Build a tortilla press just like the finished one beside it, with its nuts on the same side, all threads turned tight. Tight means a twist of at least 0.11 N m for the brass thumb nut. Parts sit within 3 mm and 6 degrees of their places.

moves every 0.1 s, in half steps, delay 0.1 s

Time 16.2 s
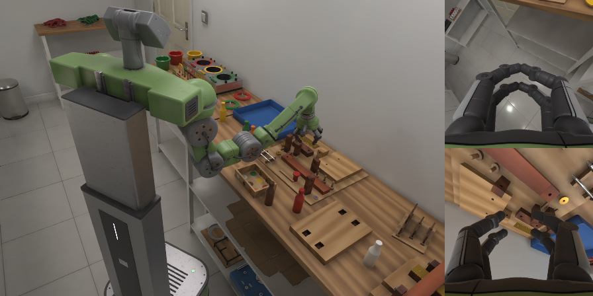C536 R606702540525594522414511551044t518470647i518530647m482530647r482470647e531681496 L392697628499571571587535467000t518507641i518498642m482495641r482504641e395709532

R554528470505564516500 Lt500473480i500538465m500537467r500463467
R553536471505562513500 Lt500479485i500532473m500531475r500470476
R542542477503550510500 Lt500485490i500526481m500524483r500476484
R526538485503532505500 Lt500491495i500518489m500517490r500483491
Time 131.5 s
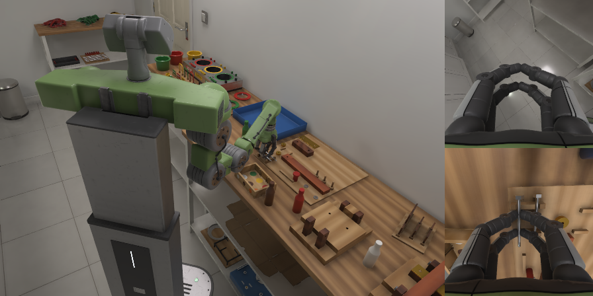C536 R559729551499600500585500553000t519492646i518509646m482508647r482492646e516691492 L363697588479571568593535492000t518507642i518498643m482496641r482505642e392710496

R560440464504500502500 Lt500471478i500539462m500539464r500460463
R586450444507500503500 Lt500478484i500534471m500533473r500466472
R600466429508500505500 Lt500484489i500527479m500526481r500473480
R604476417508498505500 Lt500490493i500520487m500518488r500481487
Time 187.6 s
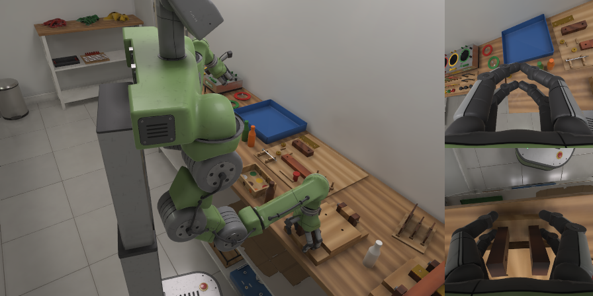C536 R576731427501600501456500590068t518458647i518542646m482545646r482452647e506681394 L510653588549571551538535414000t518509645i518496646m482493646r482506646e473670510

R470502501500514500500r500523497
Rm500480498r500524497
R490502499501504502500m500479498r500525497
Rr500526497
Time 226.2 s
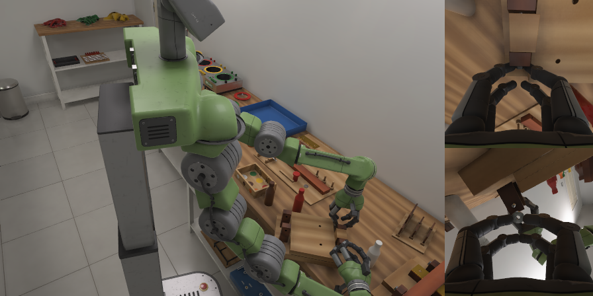C536 R612719411516510598411458518013t518485632i518514631m482506631r482494630e534685375 L617725444499600500402499520013t518515647i518486647m482491647r482510647e543650464

Li500501499m500505500r500495500
Lt500489496i500514494m500512494r500488494
Lt500472485i500538477m500534476r500466476
Lt500459471i500552454m500548453r500452453
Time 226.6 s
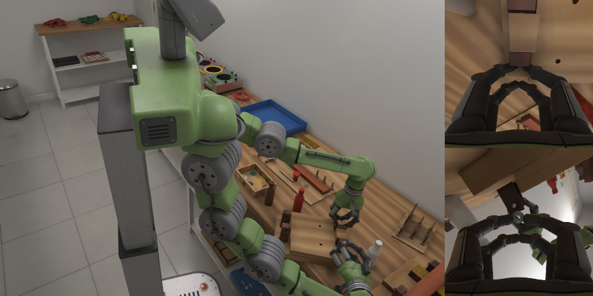C536 R612719411516510598411458518013t518485632i518514631m482506631r482494630e534685375 L617725444499600500402499520008t518512646i518489646m482495646r482505646e543650464

Lt500464475i500548461m500544460r500456460
Lt500469479i500545463m500543462r500457462
Lt500472481i500547460
Rt501506497i499493497 L494504501t500471481i500548459m500544460r500456461
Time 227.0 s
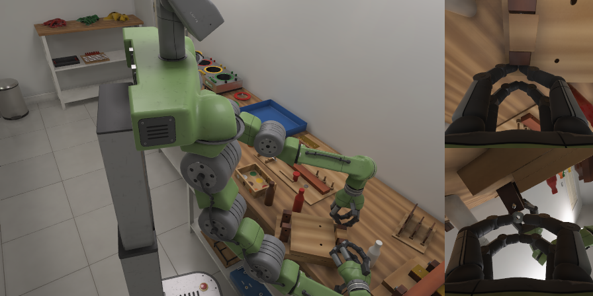C536 R612719411516510598411458518013t518485632i518514631m482506631r482494630e534685375 L617724444500600499402500520001t518507643i518490646m482496645r482505645e543649464

Lt500470480i500548458m500544459r500455460
Lt500470479i500549456m500545458r500455458
Lt500469479i500549455m500546457r500454457
Lt500469478i500550454m500546456r500454456
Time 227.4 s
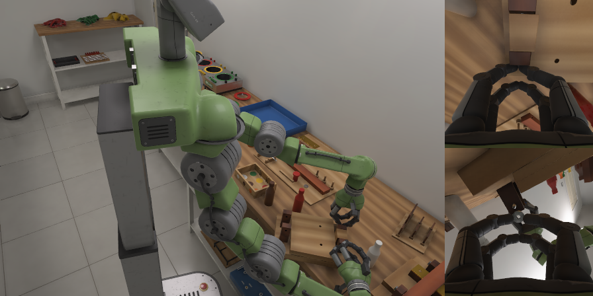C536 R612719411516510598411458518013t519485632i518514632m482506631r482494630e534685375 L617724444500600499402500520001t518507643i518490646m482496645r482505645e543649464

Lt500468477i500550452m500547454r500453454
hold
Lt500474484i500543466m500540467r500460468
Lt500491496i500518492m500516492r500484492
Lt500501500i500499500m500500501r500500501
Lt500501500m500499500r500501500
Lt500502500i500498500m500499499r500501499
Lt500502500i500499500m500499499r500501499
Lt500505501i500496500m500495500r500505500
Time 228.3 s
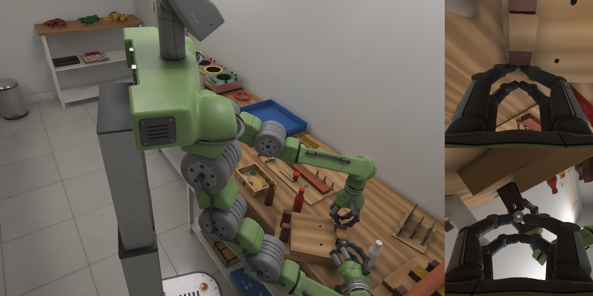C536 R612719411516510598411458518013t519485632i518514632m482506631r482494630e534685375 L617724444500600499402500520007t518510644i518487646m482493645r482508645e543649464

Lt500508502i500495500m500491501r500508501
Lt500510503i500494500m500491501r500508501
Lr500506501
Lt500502501i500499500
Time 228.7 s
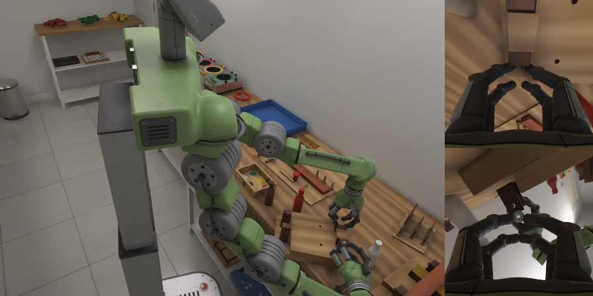C536 R612719411516510598411458518013t519485632i518514632m482506631r482494630e534685375 L617725444499600500402499520021t518519646i518482646m482485646r482515646e543650464

L496490505t500498500
L497482507t500497500m500499500r500501500
L497474507
L496470505
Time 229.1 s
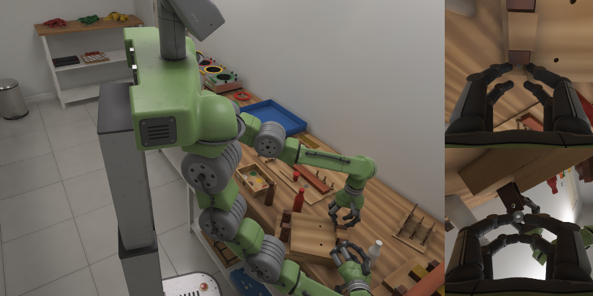C536 R612719411516510598411458518013t519485632i518514632m482506631r482494630e534685375 L617723444499600500402500520020t518518647i518482646m482483646r482517647e543650464

L495472503
L495476503
L495484503
hold
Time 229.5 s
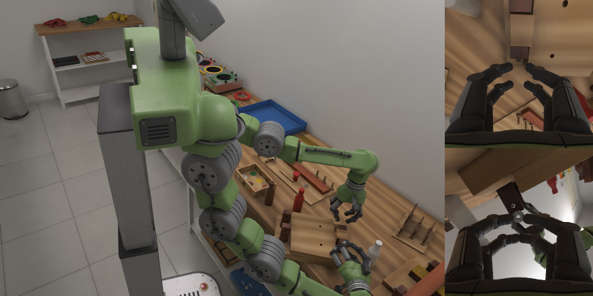C536 R612719411516510598411458518013t519485632i518514632m482506631r482494630e534685375 L617718444500600500402500520020t518518647i518482646m482483646r482517647e542650465

hold
hold
L496498500
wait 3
Rt499505497i501492496 L496514500
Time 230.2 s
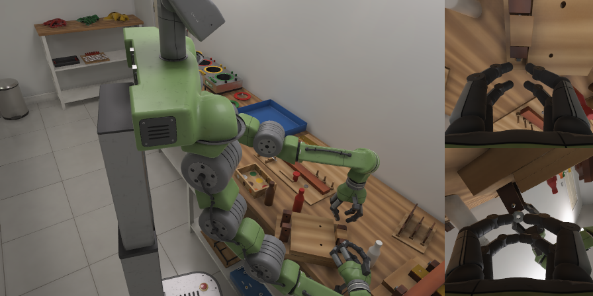C536 R612719411516510598411458518013t519485632i518514632m482506631r482494630e534685375 L617717444499600500402499520020t518518647i518482646m482483646r482517647e542650464

L497532499500498500500
L496534498
L497524499
L495514499
